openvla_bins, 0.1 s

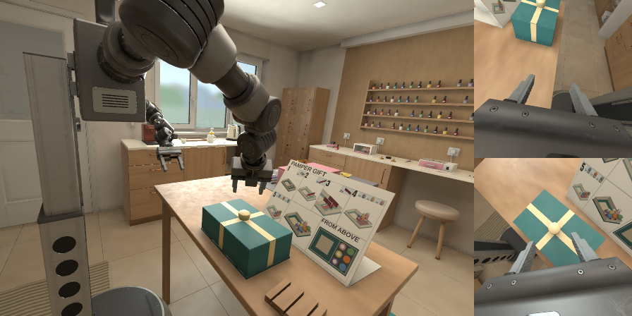R 34 96 657, -6 67 74, 100 8 2, 70. L -300 50 1004, 39 78 -49, -82 6 -57, 70. Base. Camera 466, 8 -97 -22

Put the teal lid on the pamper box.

128 128 128 128 128 128 162 128 128 128 128 128 128 162 128 128 128
